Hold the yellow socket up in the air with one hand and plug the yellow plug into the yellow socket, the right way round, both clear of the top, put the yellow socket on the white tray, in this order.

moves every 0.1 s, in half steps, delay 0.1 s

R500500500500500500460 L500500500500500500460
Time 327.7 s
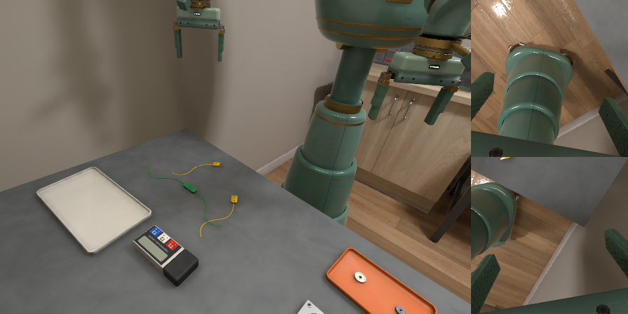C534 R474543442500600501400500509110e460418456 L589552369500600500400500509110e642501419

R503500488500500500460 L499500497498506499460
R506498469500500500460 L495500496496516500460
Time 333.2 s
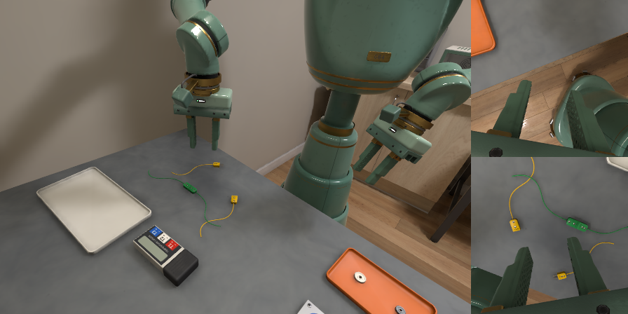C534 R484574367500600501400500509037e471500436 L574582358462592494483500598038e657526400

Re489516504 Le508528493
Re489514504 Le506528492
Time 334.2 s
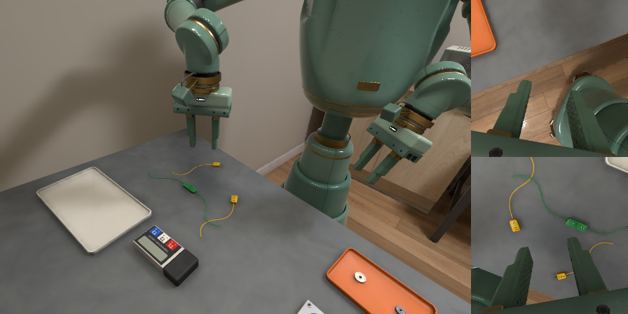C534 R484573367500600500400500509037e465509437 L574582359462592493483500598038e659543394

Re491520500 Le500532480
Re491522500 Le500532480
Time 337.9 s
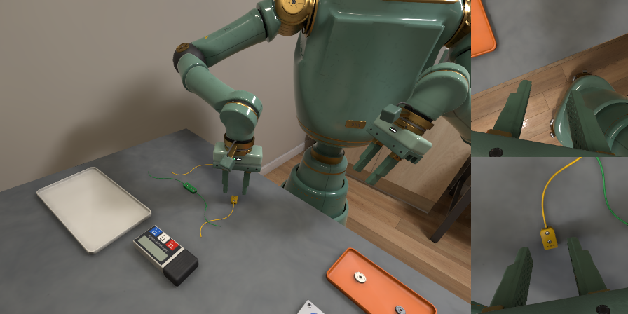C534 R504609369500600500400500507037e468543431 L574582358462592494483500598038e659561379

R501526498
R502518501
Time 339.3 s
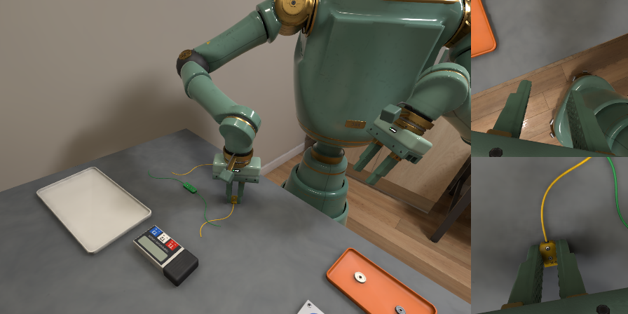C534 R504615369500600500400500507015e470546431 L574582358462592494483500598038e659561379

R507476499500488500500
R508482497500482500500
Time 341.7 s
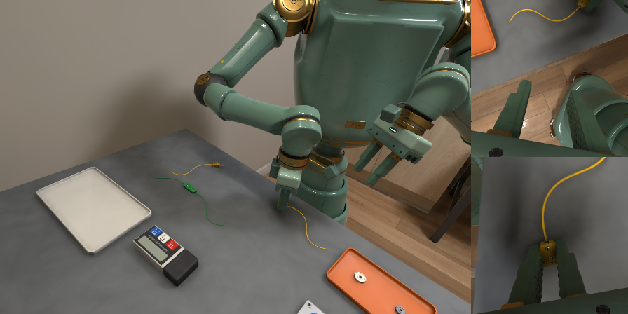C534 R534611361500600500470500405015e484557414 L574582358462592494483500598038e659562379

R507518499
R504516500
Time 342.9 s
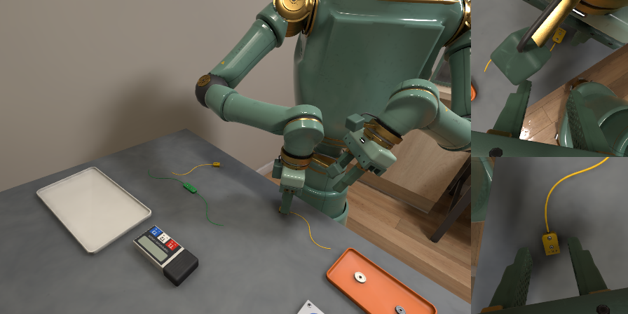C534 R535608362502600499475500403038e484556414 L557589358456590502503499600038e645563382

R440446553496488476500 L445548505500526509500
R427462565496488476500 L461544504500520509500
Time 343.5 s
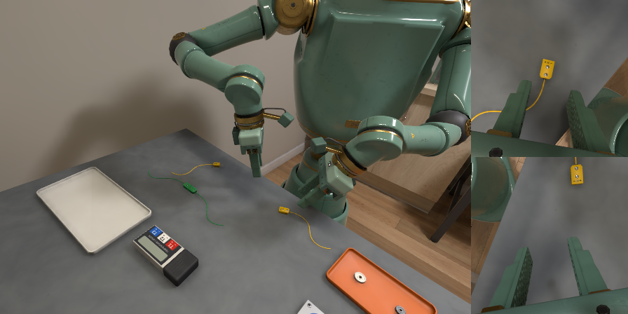C534 R516595379525597496486500401038e462533441 L543602359452587513526500597038e633563386

R420500571501492485500
R417504569499492484500
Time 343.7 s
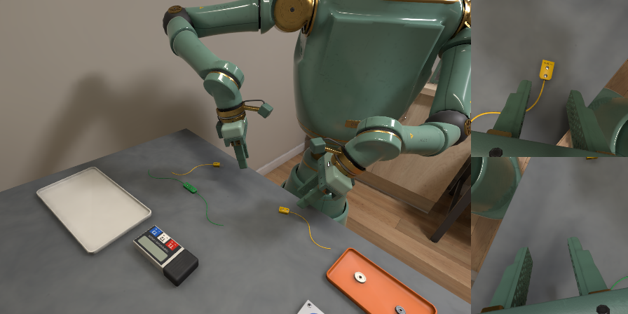C534 R507595386530595497489500401038e458517448 L543602359452587513526500597038e633563386

R415508568498492486500
R418514565498492486500
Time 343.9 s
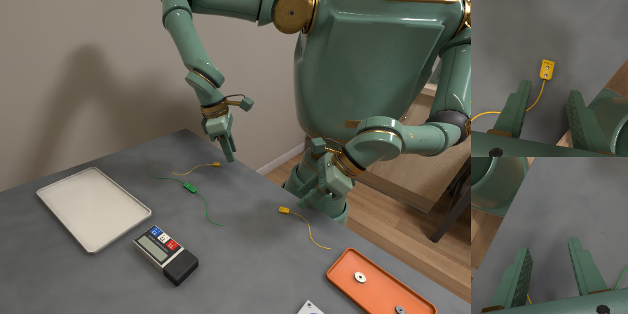C534 R499595394536593498492501400038e458500449 L543602359452587513526500597038e633563386

R429522562499492484500
R449530547500492482500 L500500500
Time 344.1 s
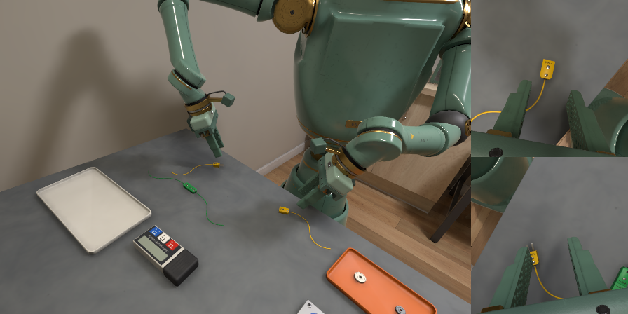C534 R490597400541591498495500400038e460493450 L543602359452587513526500597038e633563386

R470532530499492484500
R489520515500494491500
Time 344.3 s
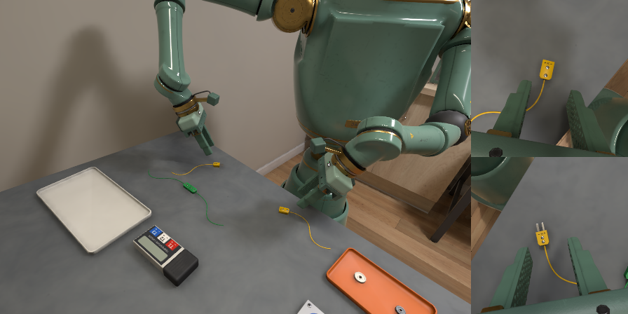C534 R484600406547589499497500400038e459494452 L543602359452587513526500597038e633563386

hold
R502500501
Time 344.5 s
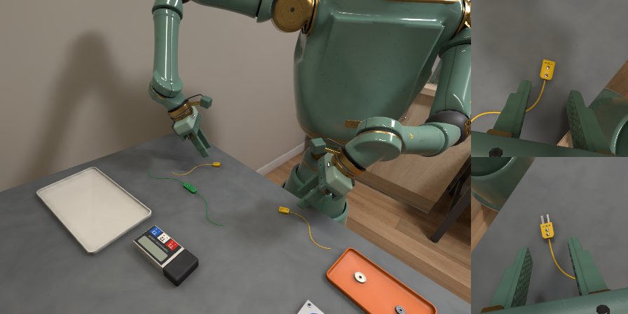C534 R482602407550586499499500400038e459497452 L543602359452587513526500597038e633563386

R502500501
R502502501 L497502501
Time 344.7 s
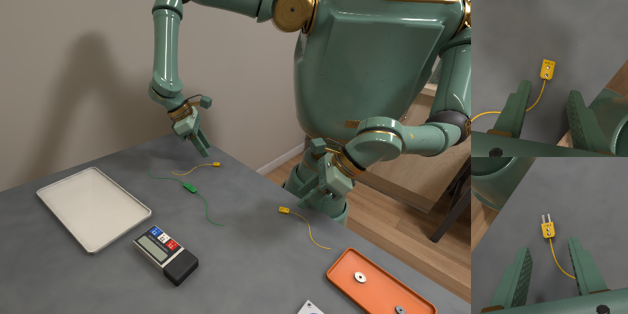C534 R483602407550587500500500400038e459497452 L543602359452587513526500597038e633563386

R513514501500502500500 L488512501
R522528501 L479524501500502500500
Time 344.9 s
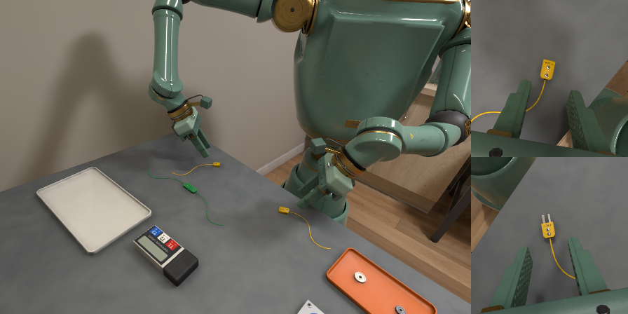C534 R483603407550587500500500400038e459498452 L543603359452587513526500597038e633563386

R525536503500502500500 L474530503
R522534499500504500500 L476530504
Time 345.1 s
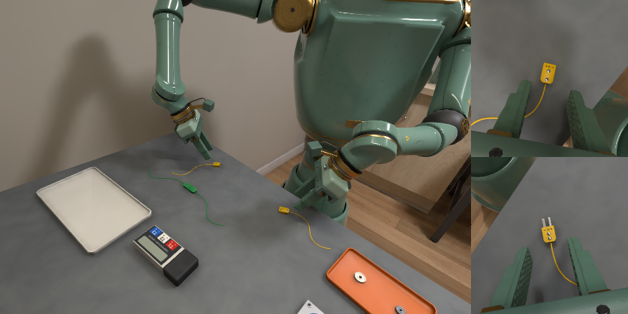C534 R485605408550587499499500400038e459500452 L541605359452587513526500596038e631562387

R520528500 L482528505
R517524501 L488524503
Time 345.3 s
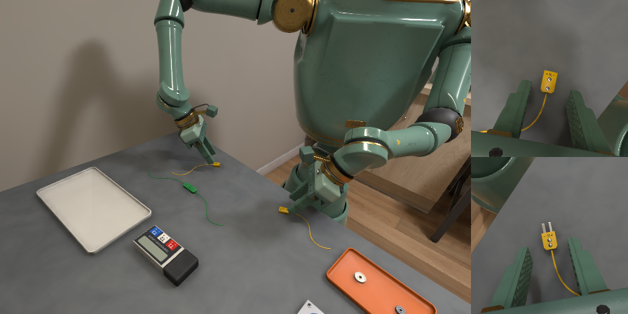C534 R487609408550586499497500400038e458503452 L538608360452587514527500596038e628562388

R513518500 L489518504
R509514500 L492512503
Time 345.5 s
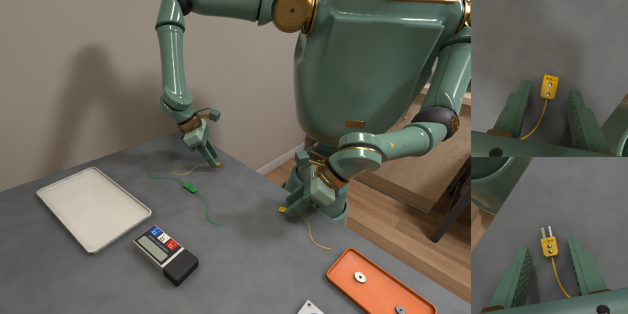C534 R489612408550586498497500400038e458506451 L536611360452587514527500596038e626562389

L495506502
R502502501
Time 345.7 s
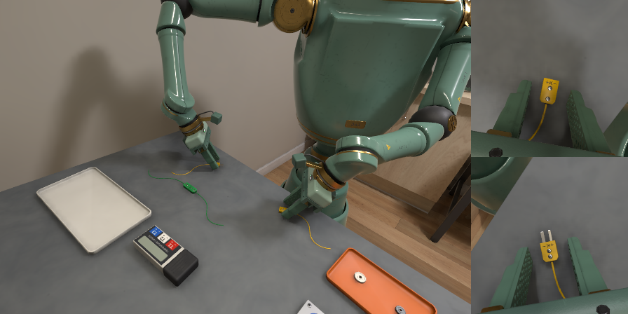C534 R490614408550586498497500400038e458507451 L535613360452587513527500596038e625561389

hold
hold
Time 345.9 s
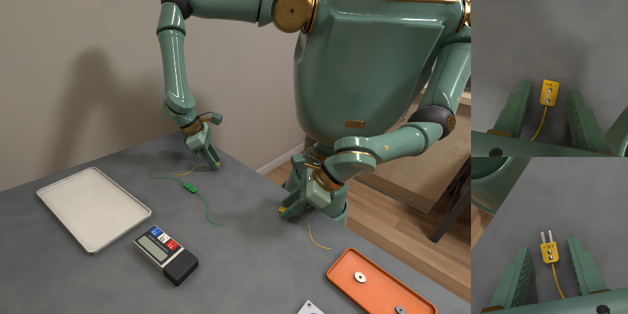C534 R490614408550586498497500400038e458507451 L535613360452587513527500596038e624561389

hold
R500498500500500500462 L502500501500500500462
hold
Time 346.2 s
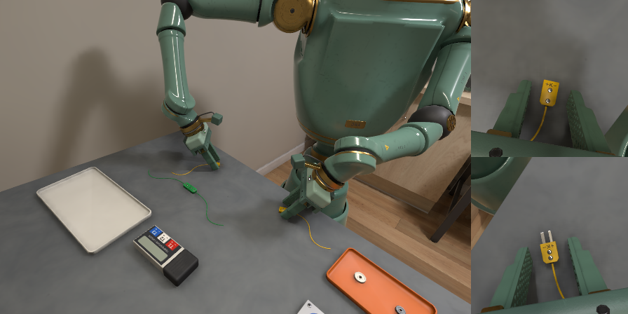C534 R490614408550586498497500400038e458508451 L535613360452587513527500596038e624561389

hold
L500498500
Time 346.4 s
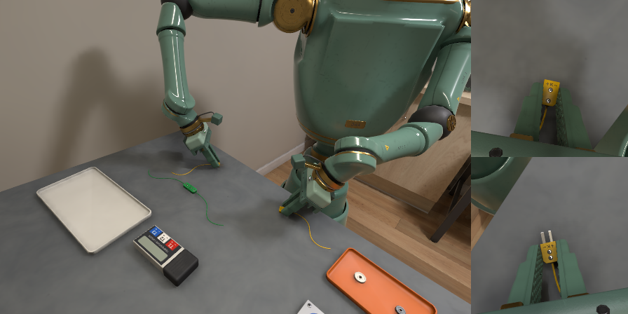C534 R490614408550586498497500400015e458507451 L535613360452587513527500596015e625561389

R502498501 L500496500
R503484499 L500482500
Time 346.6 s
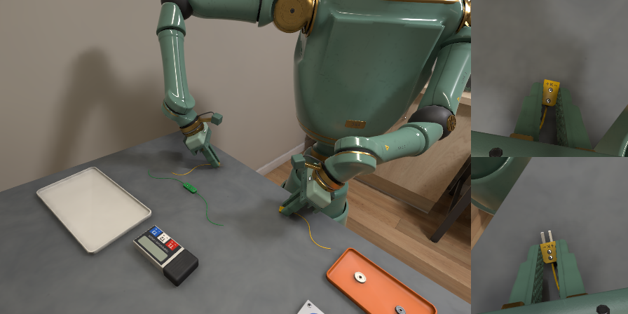C534 R490614408550586498497500400015e458507451 L535613360452587513527500596015e625561389

R505468494 L502468501
R515454483 L506458501500498500500
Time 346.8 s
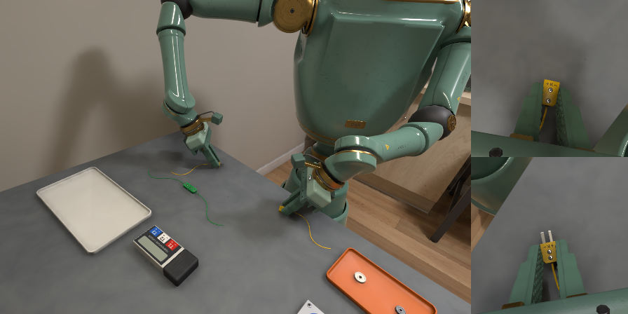C534 R490613407550586498497500400015e458506451 L535612360452587513526500596015e625561389

R524450472500502500500 L511454501500496500500
R537450455 L513454500500494500500
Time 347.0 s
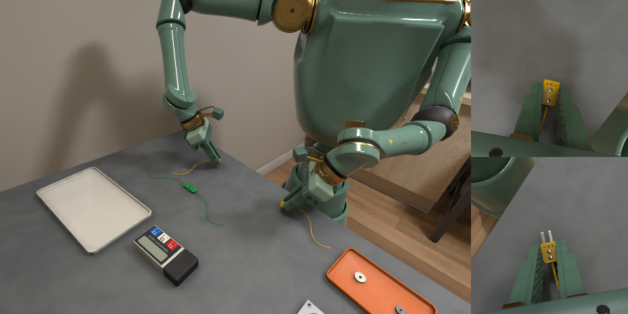C534 R491608406550587498497500400015e458503451 L536607360452587513526500597015e626561388

R545452442 L515454501500492500500
R555456431500502500500 L520458500500492500500
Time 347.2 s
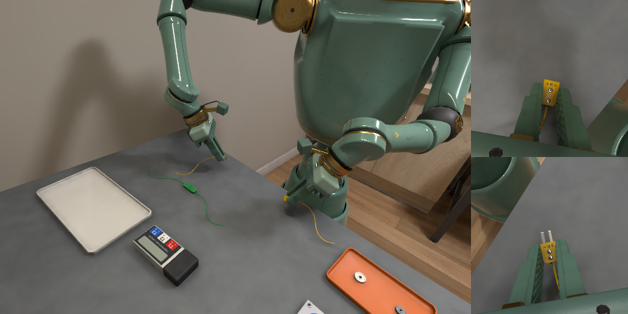C534 R495603401550587498496500400015e458502451 L537603360451587511524501597015e628561387

R560460424500504500500 L520460500502492501500
R566464421 L520466500502494501500
